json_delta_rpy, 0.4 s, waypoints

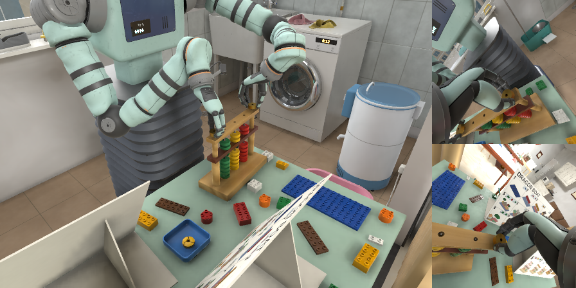R 417 -81 933, 0 0 -100, 90 -44 0, 17, tips 11 23 105, 21 51 105, 9 54 105. L 397 109 932, 0 0 -100, 97 26 0, 17, tips 13 -24 104, 20 -53 105, 5 -55 105. Base. Camera 864 -548 1320, -58 60 -55, 74 68 -3

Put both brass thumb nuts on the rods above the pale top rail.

{"right": {"position": {"x": 0.3, "y": 1.3, "z": 0.5}, "rotation": {"roll": -0.4, "pitch": -0.3, "yaw": 1.1}, "grip": 0.05, "thumb": {"thumb_x": -0.3, "thumb_y": -0.9, "thumb_z": 0.0}, "index": {"index_x": 0.5, "index_y": 0.2, "index_z": 0.0}, "middle": {"middle_x": -0.7, "middle_y": 0.4, "middle_z": 0.3}}, "left": {"position": {"x": -0.3, "y": -0.1, "z": 0.6}, "rotation": {"roll": 0.0, "pitch": 0.2, "yaw": 0.9}, "grip": 0.06, "thumb": {"thumb_x": 0.0, "thumb_y": 1.1, "thumb_z": 0.0}, "index": {"index_x": 0.0, "index_y": -1.1, "index_z": 0.0}, "middle": {"middle_x": 0.2, "middle_y": -1.1, "middle_z": 0.1}}, "base": {"forward": 0.0, "left": 0.1, "turn_left": 0.0}}
